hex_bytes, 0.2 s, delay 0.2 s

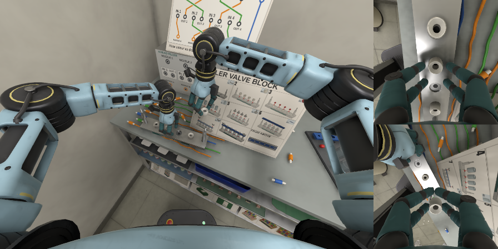R 56 357 359, 0 100 0, 73 0 68, 0, tips 19 -10 128, 19 6 127, -19 19 131, -19 -20 131. L -79 511 371, 0 100 0, 35 0 94, 37, tips 19 26 131, 19 -27 131, -19 -23 131, -19 23 131. Base. Head 0 52. Camera 551, 0 79 61, 100 0 0

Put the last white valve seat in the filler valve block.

7FA80B7FE800800800FFF8008008008008008008008008008008008008008027D5800800800AC0800800800800800800800800800800800800800800800800800
